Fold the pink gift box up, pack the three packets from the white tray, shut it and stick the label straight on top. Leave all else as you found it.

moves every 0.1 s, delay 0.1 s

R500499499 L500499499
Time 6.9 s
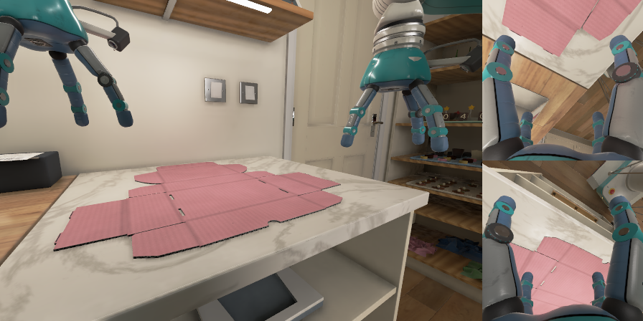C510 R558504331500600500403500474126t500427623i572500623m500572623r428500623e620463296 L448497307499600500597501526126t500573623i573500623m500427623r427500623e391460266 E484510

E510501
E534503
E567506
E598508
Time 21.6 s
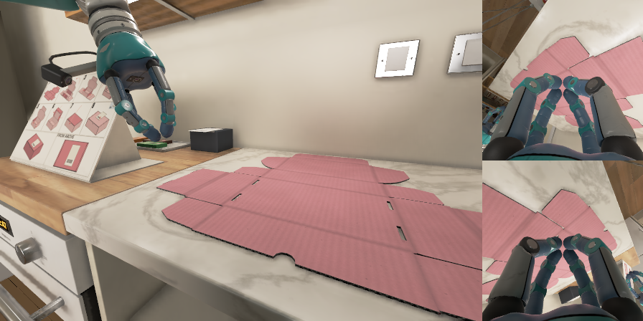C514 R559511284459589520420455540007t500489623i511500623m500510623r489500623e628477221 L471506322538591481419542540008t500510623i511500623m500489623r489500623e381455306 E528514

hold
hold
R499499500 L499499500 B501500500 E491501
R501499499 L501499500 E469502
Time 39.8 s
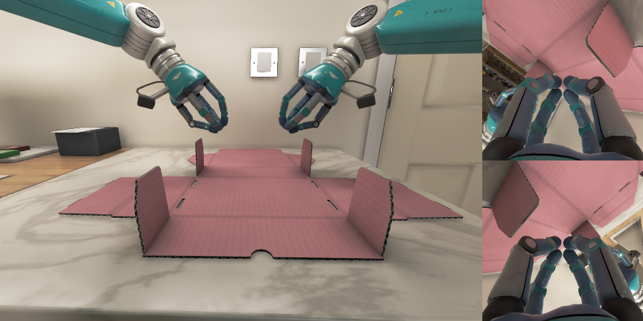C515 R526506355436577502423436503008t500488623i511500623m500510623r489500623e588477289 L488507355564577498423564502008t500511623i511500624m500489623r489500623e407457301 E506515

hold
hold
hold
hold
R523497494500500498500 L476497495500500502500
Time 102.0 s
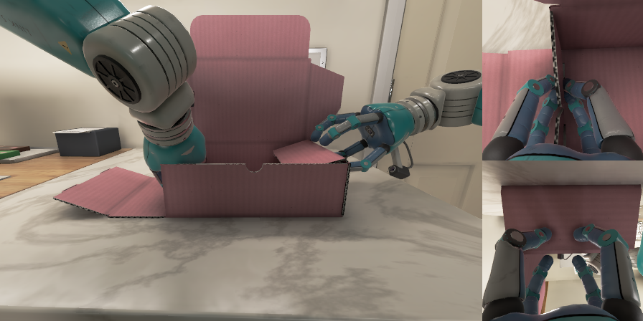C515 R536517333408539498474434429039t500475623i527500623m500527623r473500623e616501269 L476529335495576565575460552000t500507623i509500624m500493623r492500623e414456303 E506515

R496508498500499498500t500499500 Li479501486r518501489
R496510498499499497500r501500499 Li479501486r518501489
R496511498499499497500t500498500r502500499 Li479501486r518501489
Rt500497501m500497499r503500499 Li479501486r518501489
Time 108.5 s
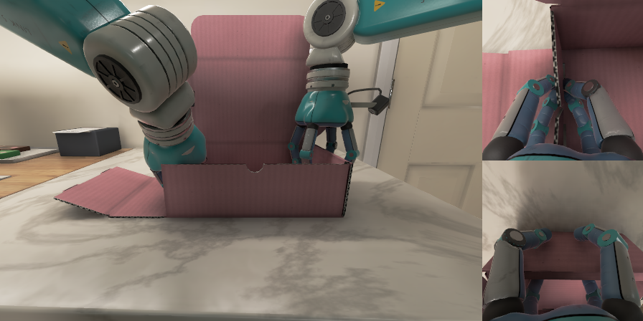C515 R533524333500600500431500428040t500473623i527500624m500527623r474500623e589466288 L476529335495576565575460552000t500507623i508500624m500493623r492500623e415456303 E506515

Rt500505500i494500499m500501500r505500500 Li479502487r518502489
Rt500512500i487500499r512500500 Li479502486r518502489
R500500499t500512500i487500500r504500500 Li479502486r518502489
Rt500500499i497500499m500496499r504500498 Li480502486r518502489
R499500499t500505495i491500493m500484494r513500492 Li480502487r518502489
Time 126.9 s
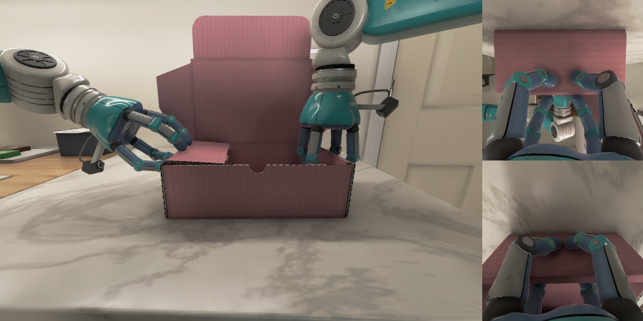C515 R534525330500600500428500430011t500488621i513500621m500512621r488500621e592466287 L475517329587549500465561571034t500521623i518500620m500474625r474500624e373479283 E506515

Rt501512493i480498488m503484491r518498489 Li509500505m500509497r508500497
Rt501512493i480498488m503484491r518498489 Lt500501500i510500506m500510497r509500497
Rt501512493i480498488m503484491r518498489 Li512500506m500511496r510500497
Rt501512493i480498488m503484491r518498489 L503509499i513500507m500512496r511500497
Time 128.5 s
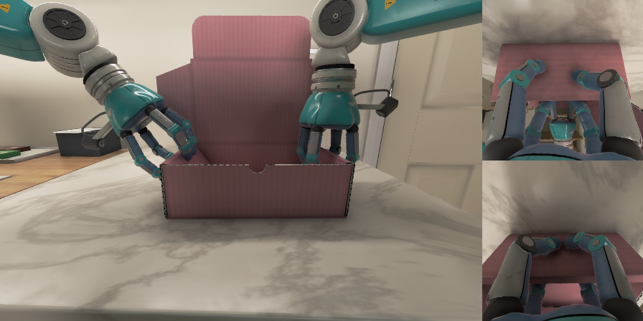C515 R534525330500600500428500430011t500488621i513500621m500512621r488500621e592466287 L476519329562578501445543572030t500523623i535500628m500480622r480500622e383462290 E506515

Rt501512493i480498488m504484491r518498489 Lm500512495r510500496
Rt501512492i480498487m504484491r518498489 Lt500497500i492500497m500511496r509500497
Rt501512492i480498487m504484491r518498489 Li492500497m500510496
Rt501512492i480498487m504484491r518498489 L500507499t500496500i491500497m500509497r508500498
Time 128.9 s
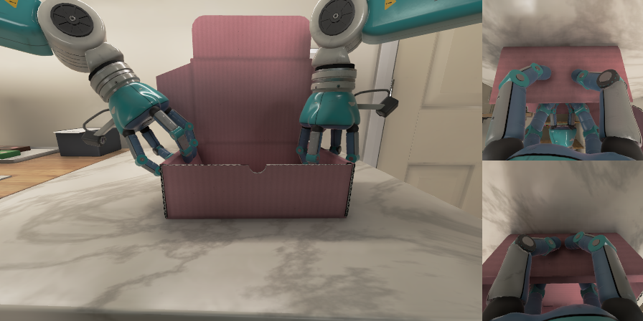C515 R534525330500600500428500430011t500488621i513500621m500512621r488500621e592466287 L476519329559581501443541571028t500523623i527500625m500482621r482500622e385461291 E506515

Rt501513492i479498486m504483490r519498488 L500507499499500501500t500494498i488500496
Rt501514491i478498485m504482489r520498487 L501508499499500506500t500486494i477500490m500517492r517500492
Rt501514492i477498485m504482489r520498487 L501509499498500511500t500478488i467500481m500527483r527500482
Rt501514492i477498485m504482489r520498487 L501509499499500513500t500476486i464500478m500531479r531500478
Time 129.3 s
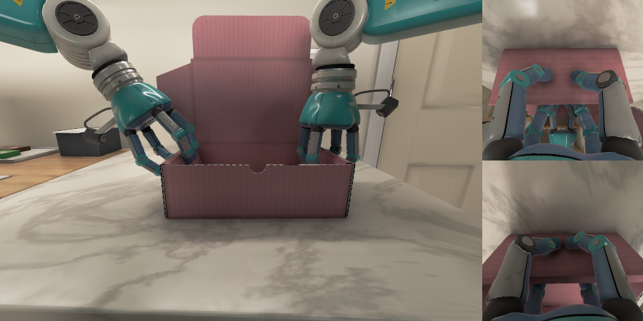C515 R534525330500600500428500430011t500488621i513500621m500512621r488500621e592466287 L477520329554584501441537571026t500522623i525500623m500482621r482500622e386460292 E506515

Rt501514492i477498485m504482489r520498487 L500510499499500513500i466500479r530500480
Rt501514491i477498485m504482489r520498487 L499511499499500513500i466500478m500528481r528500481
Rt501514491i478498486m504482489r520498487 L499512498499500514500i467500479m500528482r528500482
Rt501514492i478498486m504482490r520498488 L499513498498500515500
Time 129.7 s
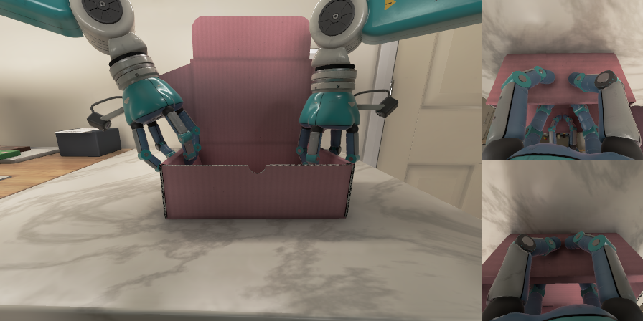C515 R534525330500600500428500430011t500488621i513500621m500512621r488500621e592466287 L477520329537593501435525572022t500519621i521500622m500483620r484500620e393455295 E506515

Rt501513492i478498486m504483490r519498488 L499514498498500517500
Rt501513492i478498486m504483490r519498488 L499514498499499518500
Rt501513492i478498486m504483490r519498488 L499515498499499518500e531493509
Rt501513492i478498486m504483490r519498488 L498515499498500516500e529495508
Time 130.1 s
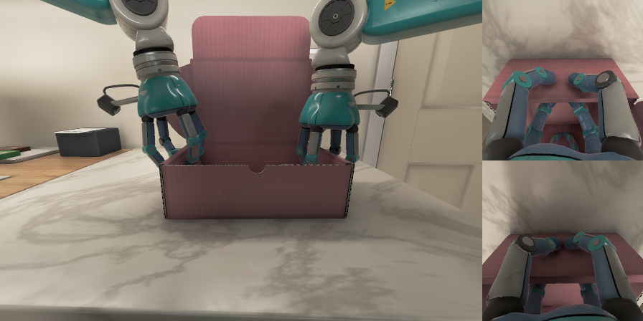C515 R534525330500600500428500430011t500488621i513500621m500512621r488500621e592466287 L477520329515599502430509571022t500519621i521500622m500484620r484500620e404450298 E506515

Rt501513492i479498486m504483490r519498488 L497515498498500514500
Rt501513492i478498486m504483490r519498488
Rt501513492i478498486m504483490r519498488
Rt501513492i478498486m504483490r519498488 L496515499498500504500
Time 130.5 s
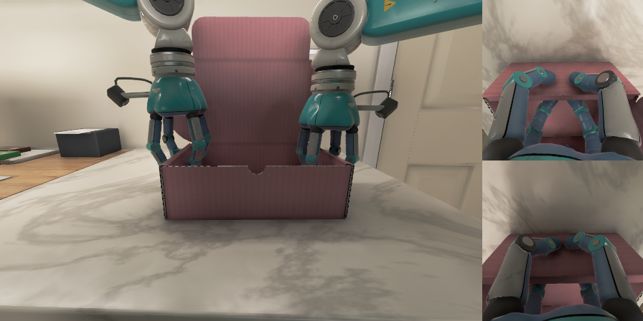C515 R534525330500600500428500430011t500488621i513500621m500512621r488500621e591467287 L477520329503600502430501571022t500520622i521500623m500484619r484500619e412447300 E506515

Rt501513492i478498486m504483490r519498488
Rt501513492i478498486m504483490r519498488
Rt501513492i478498486m504483490r519498488
Rt501513492i478498486m504483490r519498488 L496511499499500501500
Rt501513492i478498486m504483490r519498488 L496506499499500498500
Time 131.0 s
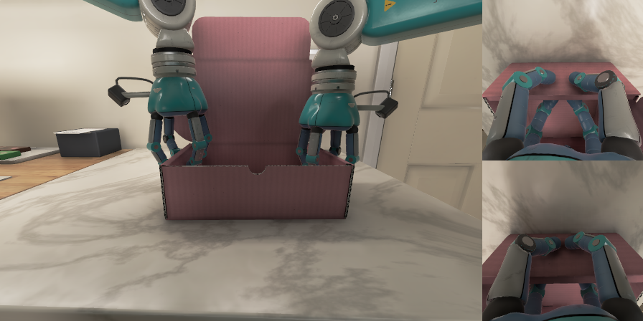C515 R534525330500600500428500430011t500488621i513500621m500512621r488500621e592467287 L478520329503600502430501571022t500520622i521500623m500484619r484500619e412447300 E506515

Rt501513492i478498486m504483490r519498488 L496502499499500494500
Rt501513492i478498486m504483490r519498489 L496498499499500492500
Rt501513492i478498486m504483490r519498489 L496497499500500490500
Rt501513492i478498485m504483490r519498488 L498496499500500488500
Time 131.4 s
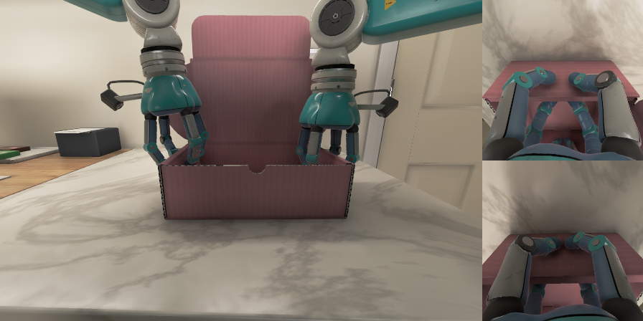C515 R534525330500600500428500430011t500488621i513500621m500512621r488500621e592466287 L477520329513599500430509571021t500519622i520500622m500484620r485500620e407448298 E506515

Rt501513492i478498485m504483490r519498488 L498496499500500491500
Rt501513492i479498486m504483490r519498488 L499497500500500494500
Rt501513492i479498486m504483490r519498488
Rt501513492i478498485m504483490r519498488
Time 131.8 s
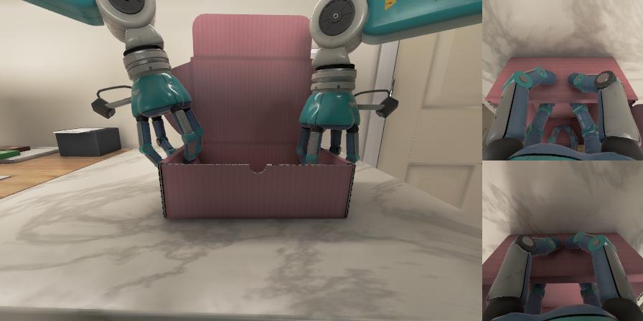C515 R534525330500600500428500430011t500488621i513500621m500512621r488500621e592466287 L477519329527596500432519571020t500518621i520500622m500485621r485500621e400451296 E506515

Rt501513492i478498485m504483490r519498488
Rt501513492i478498485m504483490r519498488
Rt501513492i478498485m504483490r519498488 L500498499
Rt501513492i478498485m504483490r519498488
Rt501513492i478498486m505483490r519498488 Lt500481489i470500480
Rt501513492i478498486m505483490r519498488 L501498500501500501500t500488493i478500487m500518488r518500488
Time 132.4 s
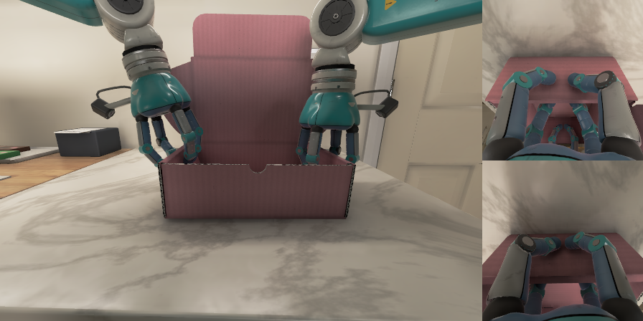C515 R534525330500600500428500430011t500488621i513500621m500512621r488500621e592466287 L477519329526596500432519571020t500518621i520500622m500485621r485500621e400451296 E506515

Rt501513492i478498486m505483490r519498488 L503498500501500503500t500501499i495500497m500500498r500500498
Rt501513492i478498486m505483490r518498489 L504500499500500505500t500511502i509500501m500487502r486500502
Rt501513492i478498486m505483490r518498489 L504502499500499507500t500513502i511500501m500484502r483500502
Rt501513492i478498485m505483490r518498489 L505506499500499509500t500512502i512500501m500483502r483500502
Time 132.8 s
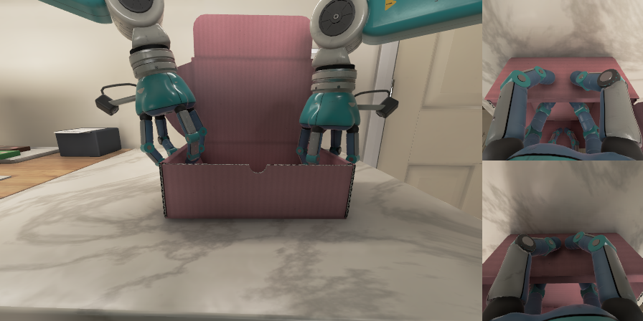C515 R534525330500600500428500430011t500488621i513500621m500512621r488500621e592466287 L477519329520598500431514571033t500525622i524500622m500479622r479500622e403450297 E506515

Rt501513492i478498485m505483490r518498489 L504509499500500510500t500508501i509500501m500488501r492500501
Rt501513492i478498485m505483490r518498489 L503511499500501509500t500502500r498500500
Rt501513492i478498485m505483490r518498489 L502512499500500509500t500499500i501500500m500498500
Rt501513492i478498485m505483490r518498489 L502512499500500507500t500493498i491500498m500509498r508500498
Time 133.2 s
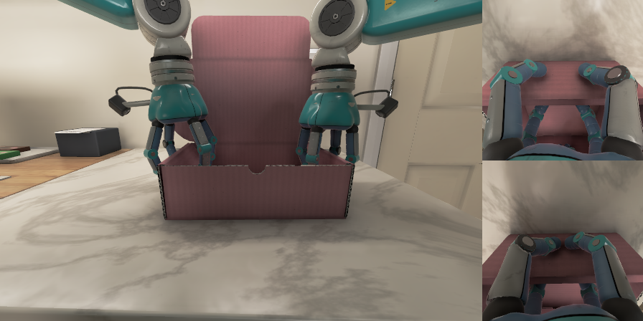C515 R534525330500600500428500430011t500488621i513500621m500512621r488500621e592466287 L479524329506600500430504571056t500534623i534500623m500464623r467500623e411449300 E506515

Rt501513492i478498486m505483490r518498489 L502510499500500505500t500492498i489500497m500512497r510500497
Rt501513492i478498485m505483490r518498489 L501506499i490500498m500511498r510500498
Rt501513492i478498486m505483490r518498489 L501502499500500501500t500493498i491500498m500508498r508500498
Rt501513492i478498486m505484490r518498489 Li490500498m500506499r506500499
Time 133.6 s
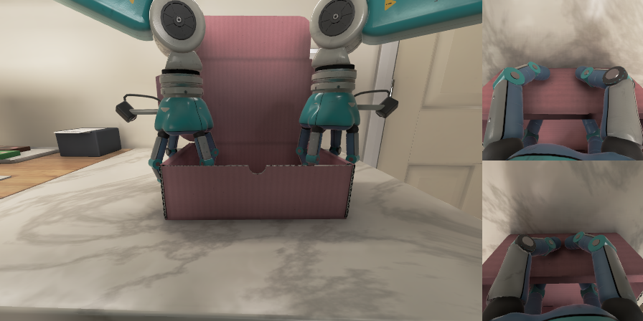C515 R534525330500600500428500430011t500488621i513500621m500512621r488500621e592466287 L479527329500600501430499571041t500529622i529500622m500474621r475500621e416450301 E506515

Rt501513492i478498486m505484490r518498489 Lt500494499
Rt501513492i478498486m505484490r518498489 Lt500493498i490501497
Rt501513492i478498486m505484490r518498489 L501500499t500490497i486501495m500509497r509501497
Rt501513492i478498486m505483490r518498489 L500500499t500489496i484501494m501510496r510501496
Rt501513492i478498486m505483491r518498489 L499499499500500498500t500488496i484501494m501512496r512501496
Rt501513492i478498486m505483491r518498489 L499499499i483501494m501513495r513501495
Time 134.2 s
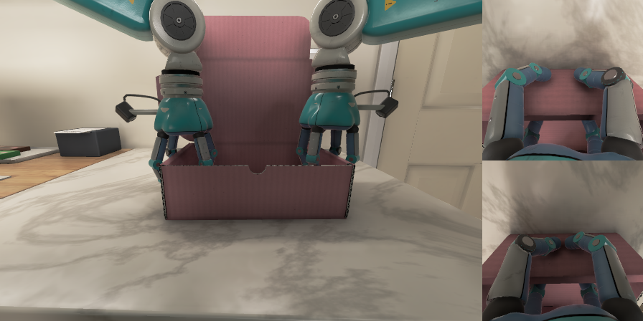C515 R534525330500600500428500430011t500488621i513500621m500512621r488500621e592466287 L478527329500600501429499571037t500526622i526500622m500476621r476500621e415450301 E506515

Rt501513492i477498485m505483490r518498489 L499497499500500498500t500488495i483501493m501514494r514501494
Rt501513492i478498486m505484490r518498489 L498497499500500498500t500488495i482502492m501515493r515502493
Rt501513492i478498486m505484490r518498489 L497497500500500498500t500488495i482502492m501516493r516502493
Rt501513492i479498486m505484490r518498489 L497497500t500488495i482502492m501518492r517502492
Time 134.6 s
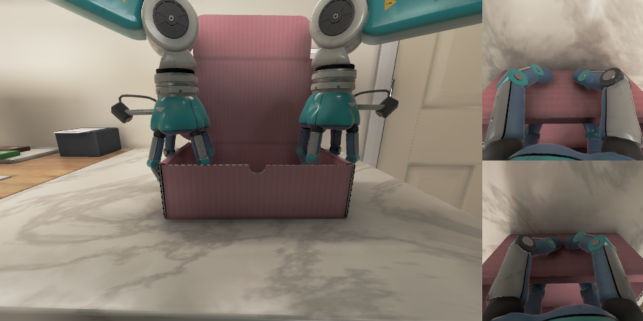C515 R534525330500600500428500430011t500488621i513500621m500512621r488500621e592466287 L478527329503600501430502571033t500523621i523500621m500477621r477500621e413450301 E506515

Rt501513492i477498485m505484490r518498489 L498498499500500501500t500488495i482502492m501518492r518502492
Rt501513492i477498485m505484490r518498489 L499498499500500503500i482502491m501518491r518502491
Rt501514492i477498485m505484491r518498489 L499499499500500503500t500489494i481502490m501518490r518502491
Rt501514492i477498485m505484491r518498489 L499501500500500502500t500492496i485502493m501513493r512502494
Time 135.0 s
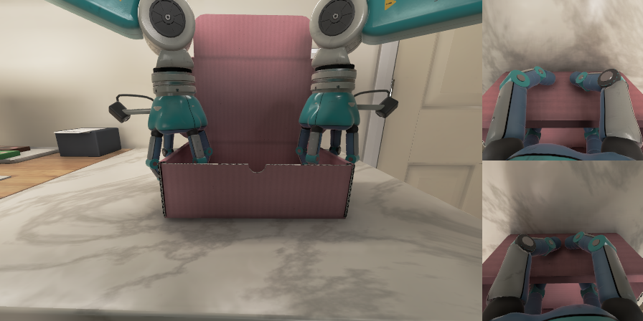C515 R534525330500600500428500430011t500488621i513500621m500512621r488500621e592466287 L477526329502600501430501571026t500520620i520500620m500481620r481500620e413450301 E506515

Rt501514492i477498485m505483491r518498489 Li486502494m501510495r509502496
Rt501513492i477498485m505484490r518498489 L500499500500500501500i487502494m501508496r507502497
Rt501513492i478498485m505484490r518498489 Li487502493m501508496r507502497
Rt501513492i479498486m505484491r517498490 Li487502493m501508496r507502497
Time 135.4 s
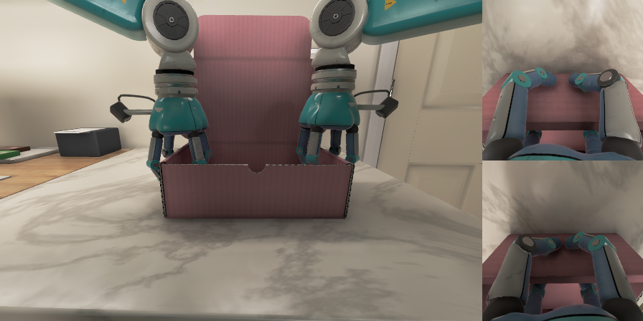C515 R534525330500600500428500430011t500488621i513500621m500512621r488500621e592466287 L477527329500600501430499571022t500519620i519500620m500484618r484500619e414450301 E506515

Rt501513492i478498486m505484491r517498490 Li487503493m501508496r507503497
Rt501513492i478498485m505484491r517498490 Li487503493m501508496r507503497
Rt501513492i478498485m505485491r517498490 Li487503493m501508496r507503497
Rt501513492i478498485m505485491r517498490 L499499500i486503493m501508496r507503497
Rt501513492i478498485m505485491r517498490 Li486503493m501508496r507503497
Rt501513492i478498485m505485491r517498490 Lt500493497i486503493m502508496r507503497
Rt501513492i478498485m505484491r517498490 Li486503493m502508496r507503497
Rt501513492i478498485m505484491r517498490 Li486503493m502508496r507504497
Rt501513492i478498485m505484491r517498490 Li486504493m502508496r507504497
Rt501513492i478498485m505485491r517498490 L499497499i486504493m502508496r507504497
Rt501513492i478498485m505485491r517498490 Li486504493m502508497r507504497
